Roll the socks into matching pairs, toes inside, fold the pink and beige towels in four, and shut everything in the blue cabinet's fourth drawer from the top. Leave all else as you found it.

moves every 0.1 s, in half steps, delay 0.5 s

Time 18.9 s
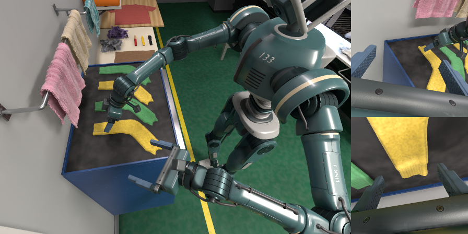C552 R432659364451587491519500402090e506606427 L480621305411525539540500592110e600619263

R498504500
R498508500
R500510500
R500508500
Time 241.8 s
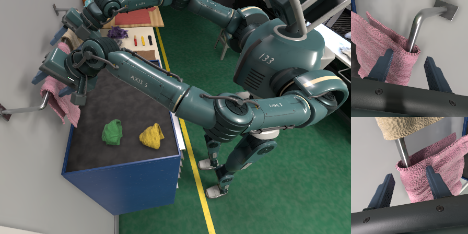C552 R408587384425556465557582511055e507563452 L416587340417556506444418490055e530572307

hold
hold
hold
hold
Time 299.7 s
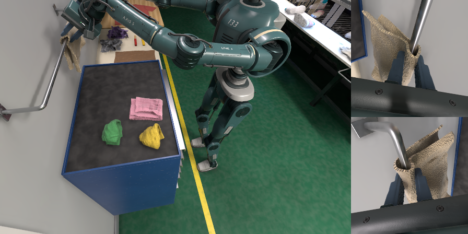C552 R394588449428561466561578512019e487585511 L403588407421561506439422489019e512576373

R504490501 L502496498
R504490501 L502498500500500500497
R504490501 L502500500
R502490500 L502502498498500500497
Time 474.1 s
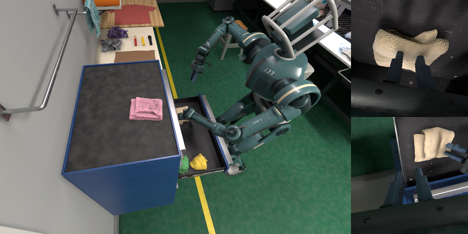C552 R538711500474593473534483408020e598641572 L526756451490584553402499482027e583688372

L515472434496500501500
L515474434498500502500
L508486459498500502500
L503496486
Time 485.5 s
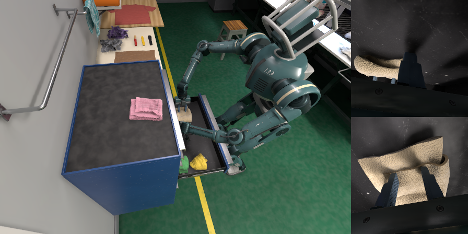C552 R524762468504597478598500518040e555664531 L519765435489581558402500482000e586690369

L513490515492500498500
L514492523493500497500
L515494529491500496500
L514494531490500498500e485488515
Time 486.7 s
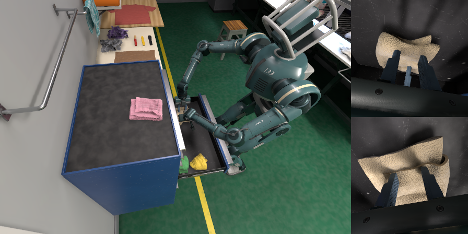C552 R524762468504597478598500518040e555664531 L527754445491588548402500481032e582685367

L500504502
hold
hold
L500502500
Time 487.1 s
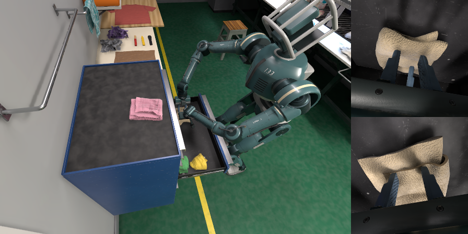C552 R524762468504597478598500518040e555664531 L527756449492588546402500482032e581686372

L500506500
L500508500
L500510498
L500510498
L500510498
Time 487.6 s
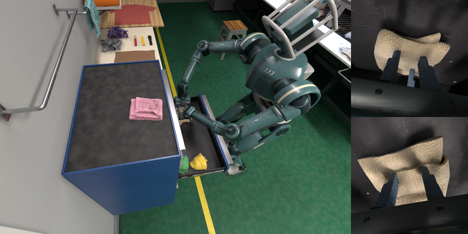C552 R524762468504597478598500518040e555664531 L527758450491588546402500482032e581686373

L500508498
L500508498
L500510498
L500510500
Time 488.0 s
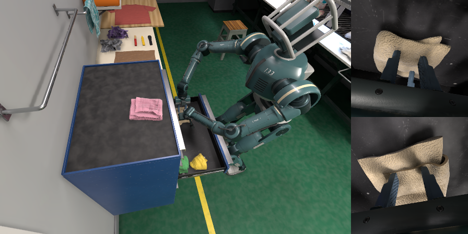C552 R524762468504597478598500518040e555664531 L527760450491588546402500482032e582687374

L498510498
R500500500 L500500500
hold
hold
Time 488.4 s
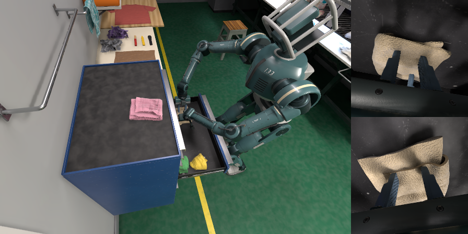C552 R524762468504597478598500518040e555664531 L527761450491588546402500482032e582687375

hold
L500500500
hold
hold
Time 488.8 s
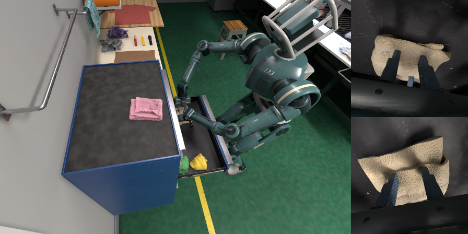C552 R524762468504597478598500518040e555664531 L527762450491588546402500482032e582688375

L501502496
L501502494
L502502492
L500504492
L500504492
L502502492
L502502492
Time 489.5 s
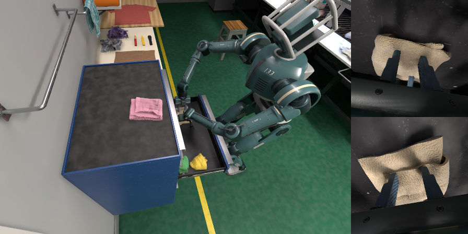C552 R524762468504597478598500518040e555664531 L527762450491588546402500482032e582688375

L502504492
L502504492
L502504492
L501502494
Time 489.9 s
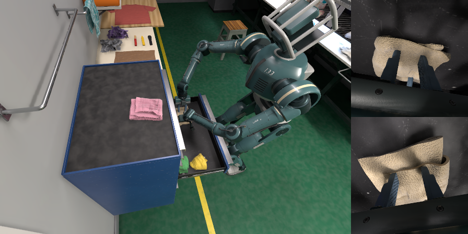C552 R524762468504597478598500518040e555664531 L527762448491588546402500482032e583688373

L501502496
hold
hold
R500492500 L500492498
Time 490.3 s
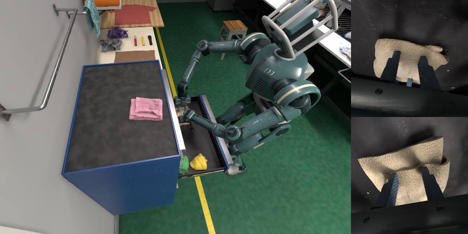C552 R524762468504597478598500518040e555664531 L528762447491588546402500482032e583688372

R500482500 L500480498
R500476500 L500472498
R498470500 L500470498500502500522
R500466502498506500500 L499472496
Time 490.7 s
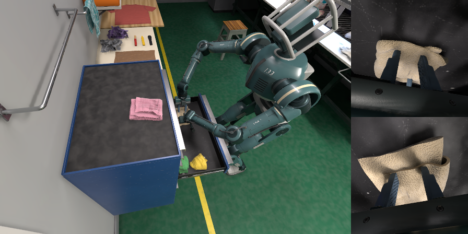C552 R524762468504597478598500518040e555664531 L528762446491588546402500482032e583688371

R501462506498514500500 L501472494498500502500
R503460515498518500500 L502472488497500504500
R506456520498518500500 L502472480497500504500
R509452528498518500500 L503472474497500504500
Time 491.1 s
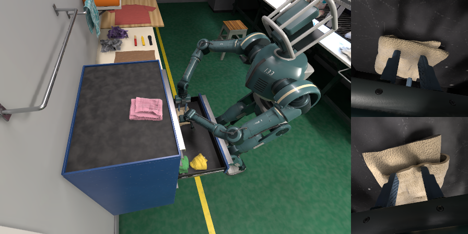C552 R524758468504597478598500518040e556663533 L528758445492588546402500482032e583687369

R511448537496518501500 L505472473497500504500
R514444543496518501500e536464554 L506472469
R515440548498518500500e542462555 L507472463497500504500
R516436554498518500500e552466557 L506470458
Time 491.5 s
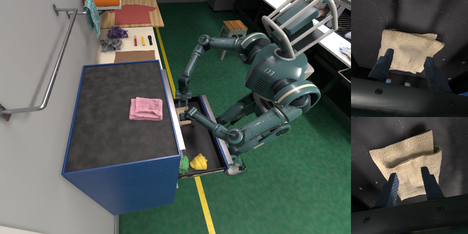C552 R524749470502597476600500507040e557658538 L528752443490589545402498482054e583685365

R518438554498518500500e553470551 L506472458497500504500
R512460535 L505482474
R504488511498502498500
hold
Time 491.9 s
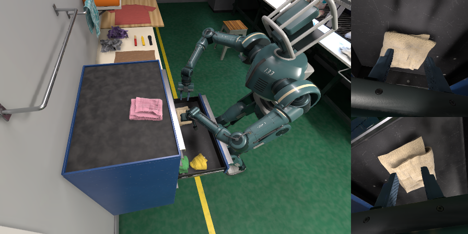C552 R527737479497596474600501493040e564652549 L529746436488589543402495482054e584682358

hold
L502468480496502501500
L506438460491502502500e499460461
L505424452491502504500
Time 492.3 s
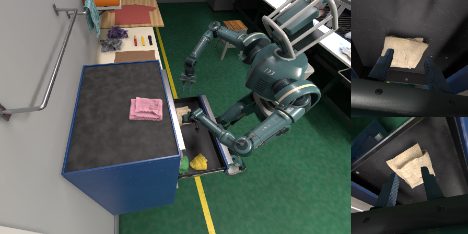C552 R530726488495596473599500484040e574645559 L530741429486590542402493482054e586679350

L507424454491502504500
L506424458489502504500
L504424460489502504500
L501424462489502504500
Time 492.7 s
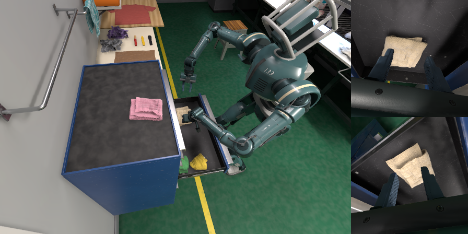C552 R529727488496596473599500484040e574645559 L530736427485591540402492483054e586678348

L503422464489502504500
L502422468491504504500
L500420469491504502500
L498414469491502504500e496446487
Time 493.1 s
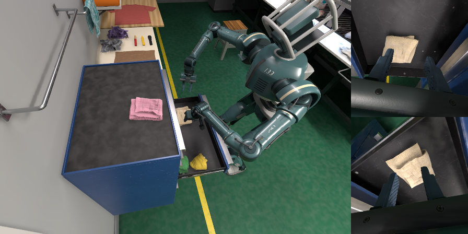C552 R530727488496596473599500484040e574646559 L532720417483593533402487485054e586668339

L497410473491502504500
L493406472491504504500
L489402473493504505500
L487406475493504505500
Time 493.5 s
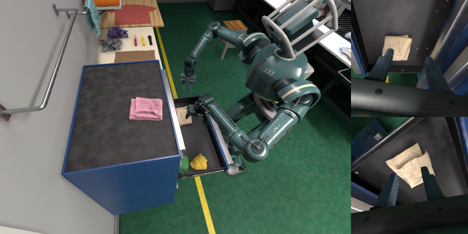C552 R530727488496596473599500484040e574646559 L532703409480594526402483488054e587659334

L484410477491504504500
L481422480491504504500
L479434482493502505500
L471448482493502505500
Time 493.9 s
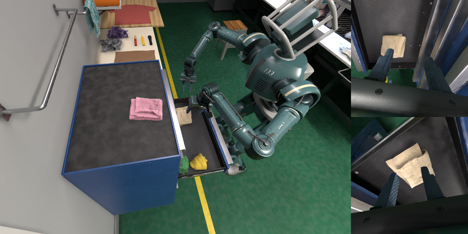C552 R529727488496596473599500484040e574646559 L531682403477595521403479491054e586648332

L462462485494502501500
L446470483496502499500e481474527
L430474482498504498500e477474534
L422480483498504498500e471476545
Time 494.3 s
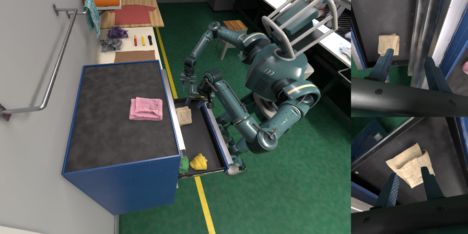C552 R529727488496596473599500484040e574646559 L527664398474595515403475495054e585638333

L421488485496502497500
L429496486
L441502491498502498500
L446510496499502496500
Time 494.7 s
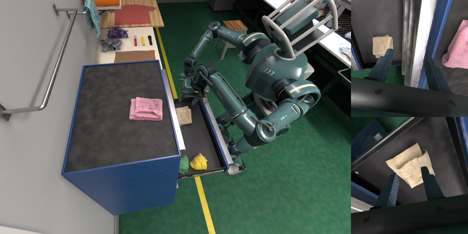C552 R529727488496596473599500484040e574645559 L517655394474596512403474498054e581632337

L447516500501502496500
L450524505500502498500
L456528506500500498500
L475520503498500498500
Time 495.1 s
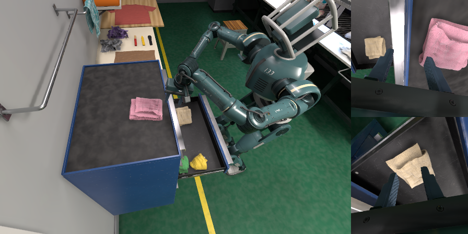C552 R530727488496596473599500484040e574645559 L501653390477597511403477500054e575627348

L492508500
hold
hold
L491512504500494502497
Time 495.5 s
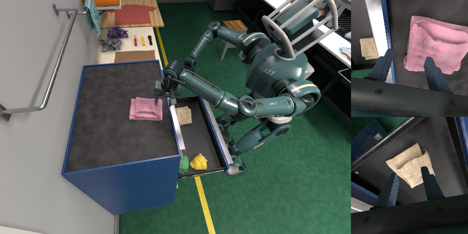C552 R529727488496596473599500484040e574645559 L490657391481597512402481502054e570626361

L482520509502490502496
L484524509502490502500
L489520506500492502500
L494518501500494500500
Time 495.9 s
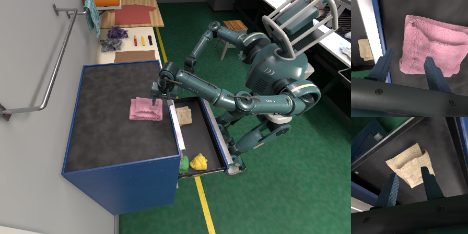C552 R530727488496596473599500484040e574645559 L488659391482598511402481502054e568626367

L498518500500498500500
L500516500
L500512500
L500508500
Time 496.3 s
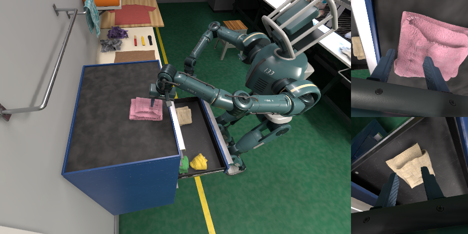C552 R529727488496596473599500484040e574645559 L485663392479597510402480496050e567627369

hold
hold
hold
hold
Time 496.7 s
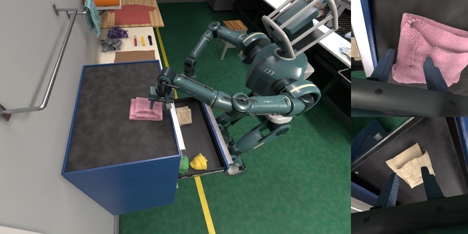C552 R529727488496596473599500484040e574645559 L485667392479597510402480494050e567629369

L498502500
L498504500
L500504500
L500504500
hold
L500504502
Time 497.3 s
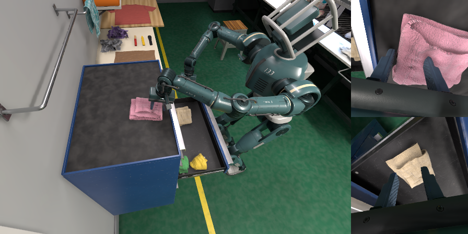C552 R530727488496596473599500484040e574645559 L484667392479597510402480494050e567630369

hold
L498504500
hold
hold
L500504500
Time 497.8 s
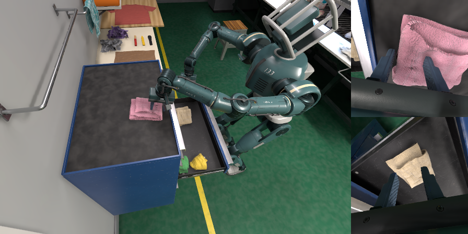C552 R530727488496596473599500484040e574645559 L484668392479597510402480494050e567630369

hold
hold
hold
L498502500500500500497
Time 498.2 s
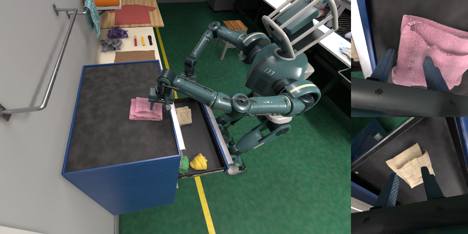C552 R530727488496596473599500484040e574645559 L484668392479597510402480494050e567631369

L496502501500500500496
L494502501
L494502501500500502497
L494502501499500504500
L494504499499500504497
